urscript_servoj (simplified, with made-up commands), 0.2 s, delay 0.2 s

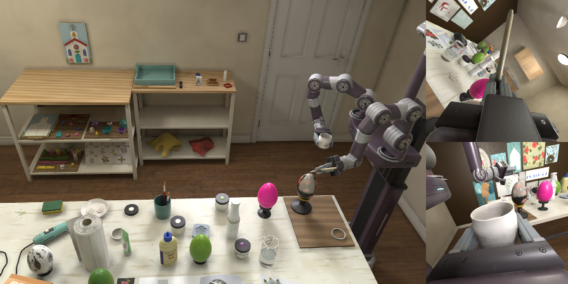R joints 27 64 25 115 -106 -81 157, 296 -72 197, 16 99 -3, 99 -16 1, 73. L joints 10 3 76 100 11 -89 44, 480 304 314, 93 36 1, 25 -67 70, 11. Torso joints 904. Base. Camera 1141 1534 1407, -9 -80 -59, -100 8 5
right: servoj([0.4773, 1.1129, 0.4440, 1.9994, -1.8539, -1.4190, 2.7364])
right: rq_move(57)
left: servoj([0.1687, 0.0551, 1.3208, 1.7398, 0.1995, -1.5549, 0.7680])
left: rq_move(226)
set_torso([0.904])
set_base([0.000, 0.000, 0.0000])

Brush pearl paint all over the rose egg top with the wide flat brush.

right: servoj([0.4780, 1.1121, 0.4443, 2.0003, -1.8547, -1.4188, 2.7355])
right: rq_move(83)
left: servoj([0.1715, 0.0368, 1.3466, 1.7644, 0.0839, -1.6115, 0.7373])
left: rq_move(255)
